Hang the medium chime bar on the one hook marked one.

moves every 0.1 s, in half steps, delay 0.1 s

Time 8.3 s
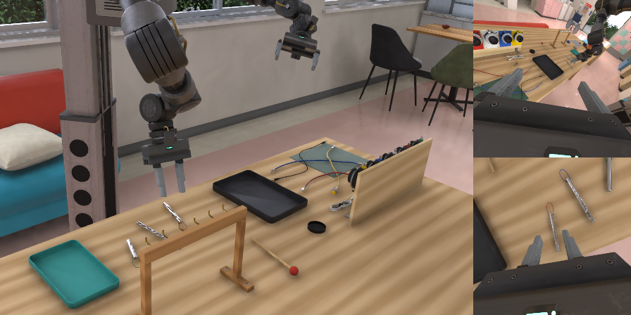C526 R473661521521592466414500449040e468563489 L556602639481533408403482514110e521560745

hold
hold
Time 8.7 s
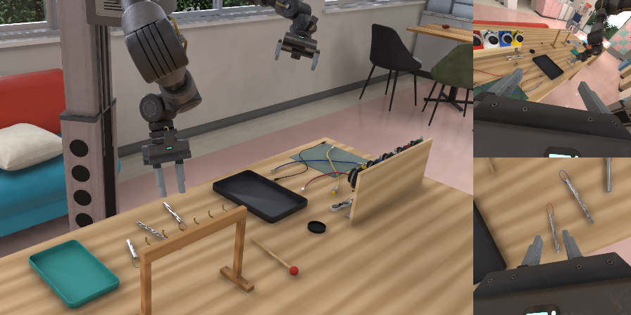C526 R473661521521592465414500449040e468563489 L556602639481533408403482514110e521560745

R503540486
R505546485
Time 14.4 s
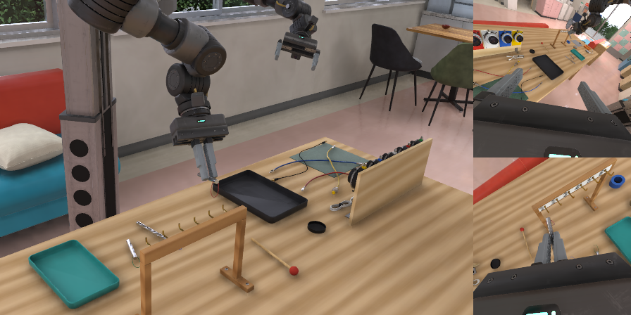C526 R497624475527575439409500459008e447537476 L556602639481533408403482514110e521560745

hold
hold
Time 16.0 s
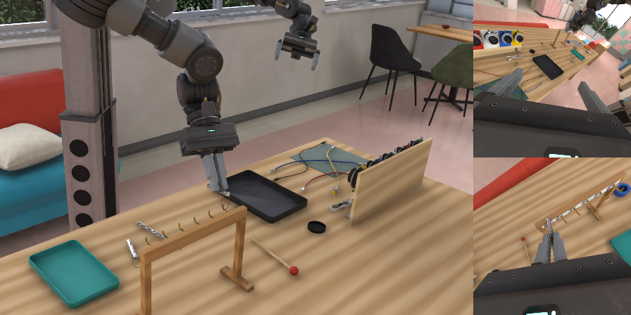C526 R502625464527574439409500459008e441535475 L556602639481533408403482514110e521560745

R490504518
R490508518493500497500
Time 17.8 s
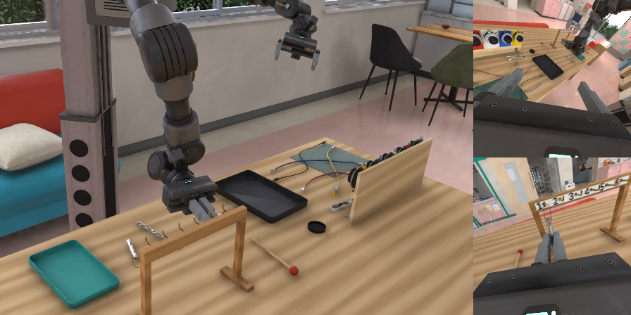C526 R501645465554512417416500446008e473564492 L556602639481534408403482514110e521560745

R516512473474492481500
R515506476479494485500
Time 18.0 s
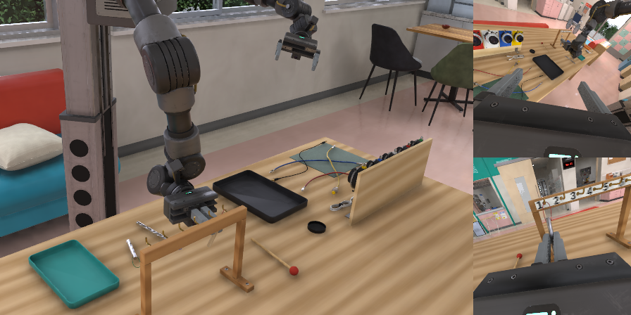C526 R502647462557500418418500443008e473572496 L556602639481533408403482514110e521560745

R513502480485496488500
R510500489491498494500
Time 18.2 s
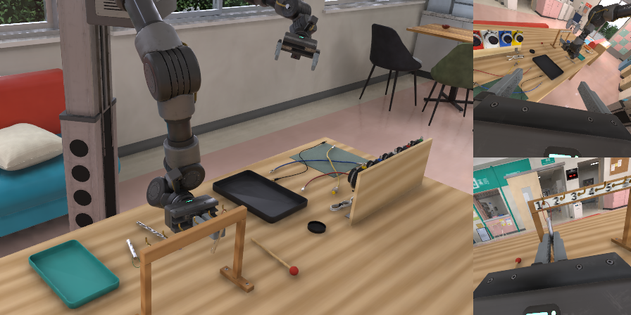C526 R504647460558491419419500441008e474577500 L556602639481534408403482514110e521560745

hold
hold
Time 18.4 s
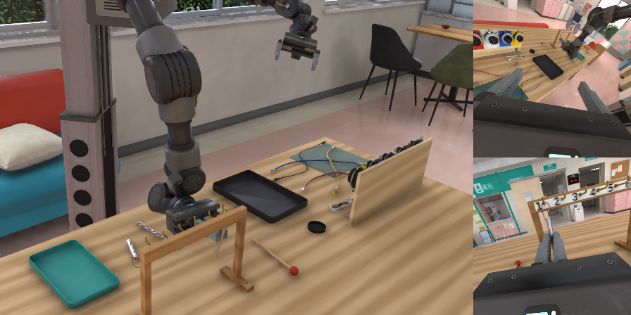C526 R505647459559488420419500441008e474579502 L556602639481534408403482514110e521560745

hold
R497498499500500500522
hold
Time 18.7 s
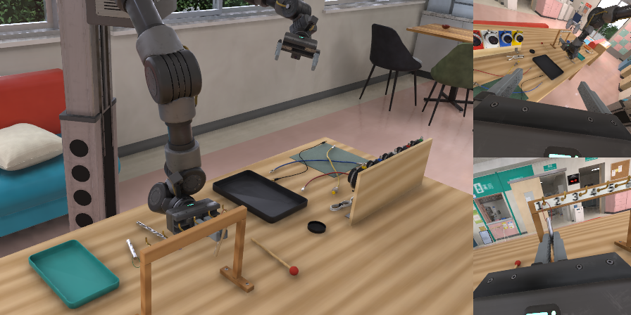C526 R505647459559488420419500441008e474579502 L556602639481533408403482514110e521560745

R500500500
hold
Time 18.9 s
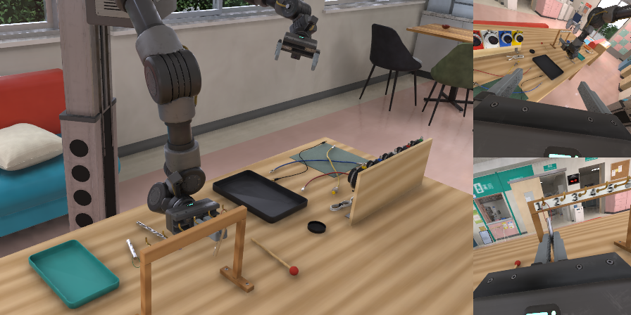C526 R504647459559488420419500441014e474579501 L556602639481533408403482514110e521560745

R500500500500500500521
R494500509504500502500
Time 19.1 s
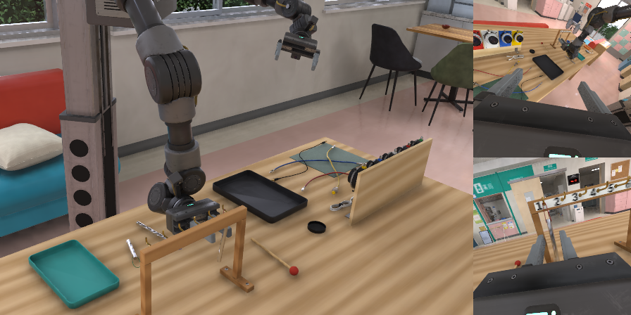C526 R504647459559488420419500441030e474579502 L556602639481533408403482514110e521560745

R486502519509500506526
R474502533515500512500
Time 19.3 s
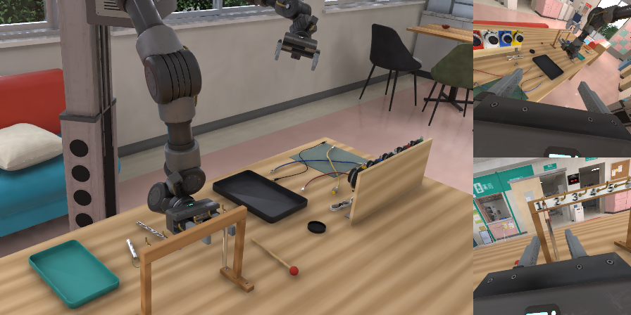C526 R504647460559489420419500441050e474579501 L556602639481533408403482514110e521560745

R465500549521500515500
R459496555526500519500e478462462
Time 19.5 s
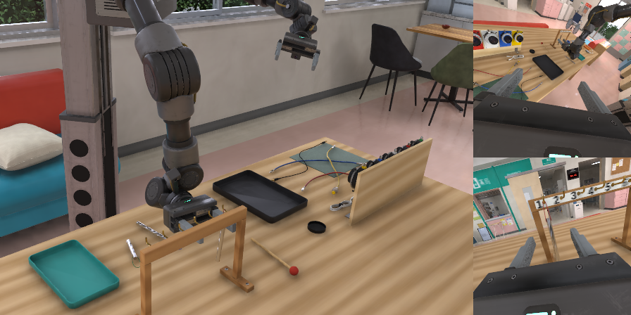C526 R502648462559495419419500441070e473577499 L556602639481533408403482514110e521560745

R459494555527500520500e473464462
R467492545524500518500e472470468
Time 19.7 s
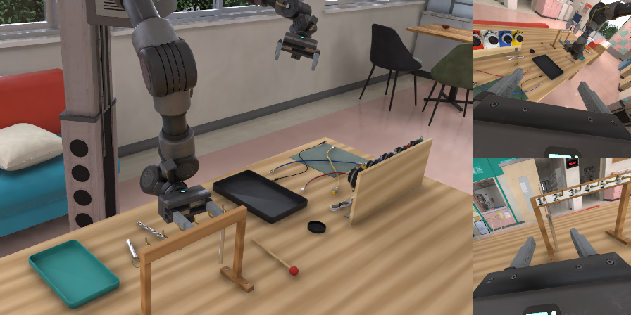C526 R498648468559505419419500441070e471573496 L556602639481533408403482514110e521560745

R477492534519500514500e478476476
R487494520513500508500
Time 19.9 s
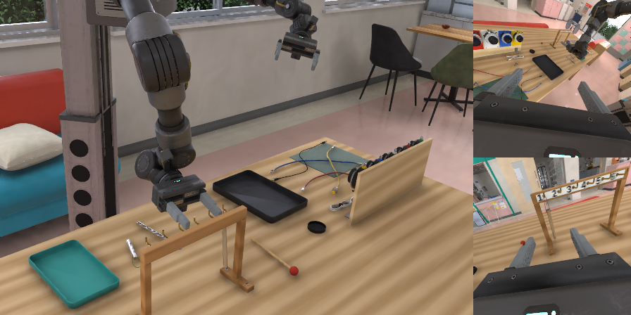C526 R494647473558516420419500441070e469569492 L556602639481533408403482514110e521560745

R494498509
hold
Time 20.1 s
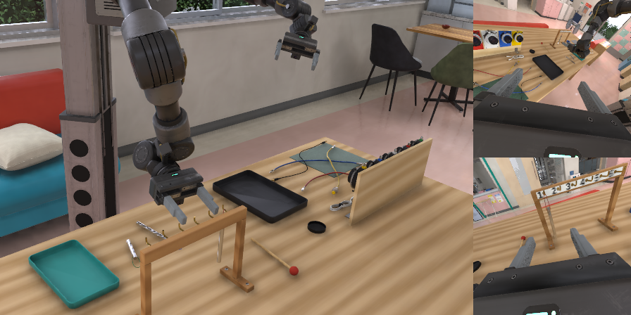C526 R493646475557522421419500441070e467567491 L556602639481533408403482514110e521560745

hold
hold
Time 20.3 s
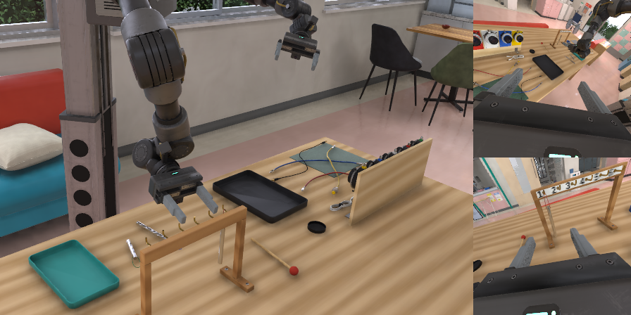C526 R493646475557523421419500441070e467567490 L556602639481533408403482514110e521560745

hold
hold
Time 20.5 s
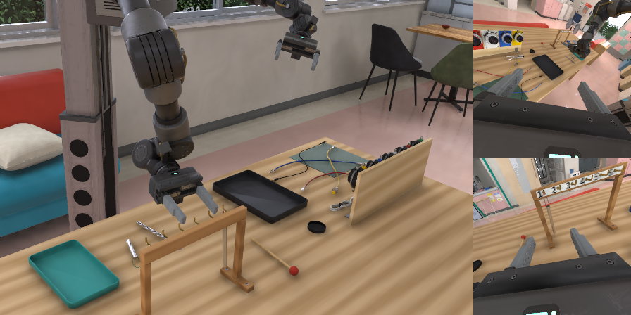C526 R493646475557523421419500441070e467567490 L556602639481533408403482514110e521560745

hold
hold
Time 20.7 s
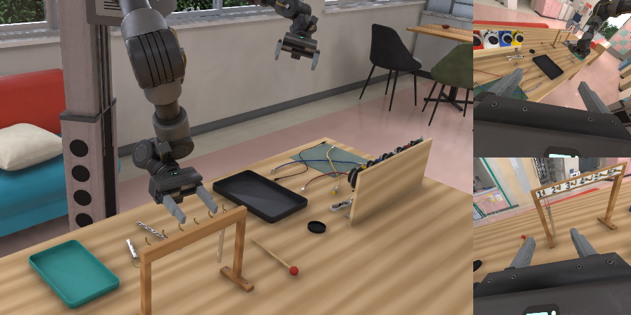C526 R493646475557523421419500441070e467567490 L556602639481533408403482514110e521560745

hold
hold
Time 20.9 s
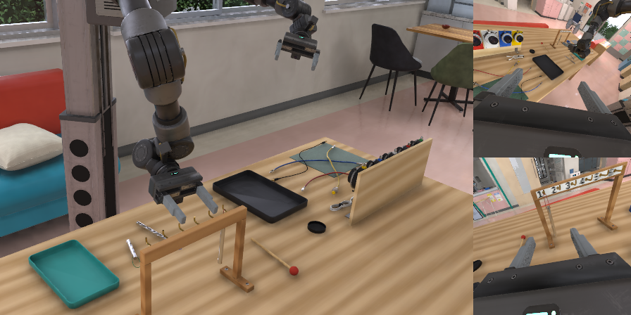C526 R493646475557523421419500441070e467567490 L556602639481533408403482514110e521560745

hold
hold
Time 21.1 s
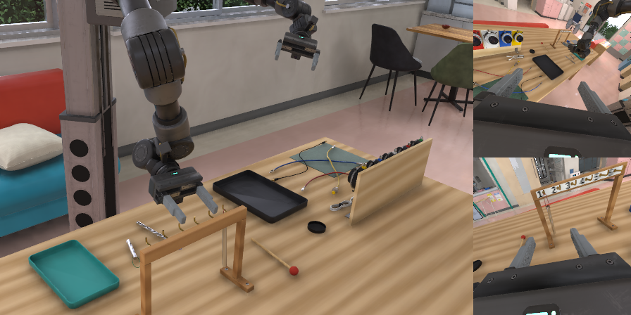C526 R493646475557523421419500441070e467567490 L556602639481533408403482514110e521560745

hold
hold
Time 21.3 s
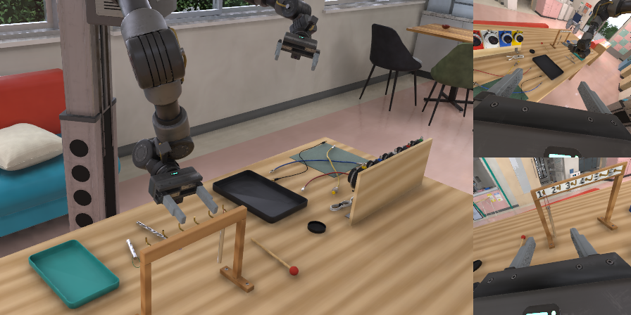C526 R493646475557523421419500441070e467567490 L556602639481533408403482514110e521560745

hold
hold
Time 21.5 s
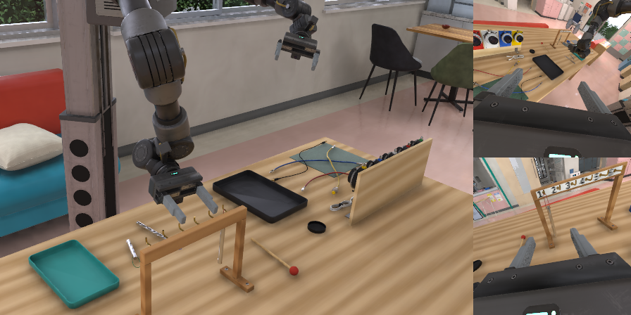C526 R493646475557523421419500441070e467567490 L556602639481533408403482514110e521560745

hold
hold
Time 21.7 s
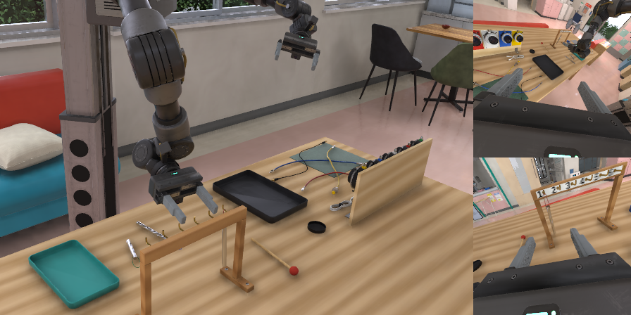C526 R493646475557523421419500441070e467567490 L556602639481533408403482514110e521560745

hold
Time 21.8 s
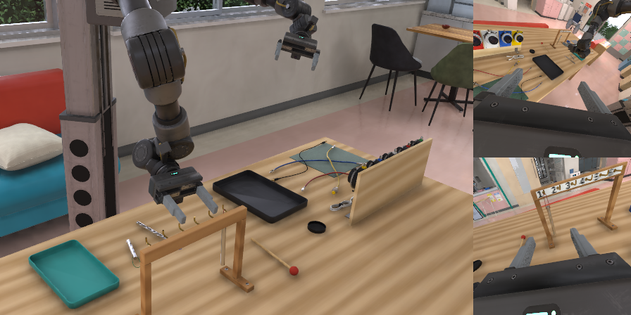C526 R493646475557523421419500441070e467567490 L556602639481533408403482514110e521560745

hold
hold
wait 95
done
